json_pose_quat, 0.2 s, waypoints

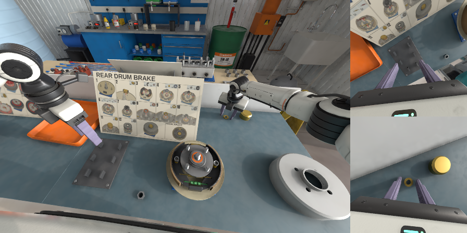R 677 -252 16, 24 -14 -96, -50 -87 0, 50. L 349 341 182, 0 0 -100, -39 -92 0, 74. Base. Head 6 47. Camera 149 9 538, 68 7 -73, 11 -99 0
{"right": {"position": [0.677, -0.252, 0.016], "rotation": [0.037, 0.957, -0.253, 0.134], "gripper": 0.050}, "left": {"position": [0.349, 0.341, 0.182], "rotation": [0.001, -0.980, 0.200, 0.000], "gripper": 0.074}, "base": [0.000, 0.000, 0.000], "head": [0.109, 0.820]}

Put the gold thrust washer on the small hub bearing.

{"right": {"position": [0.677, -0.253, 0.016], "rotation": [0.036, 0.958, -0.250, 0.134], "gripper": 0.010}}
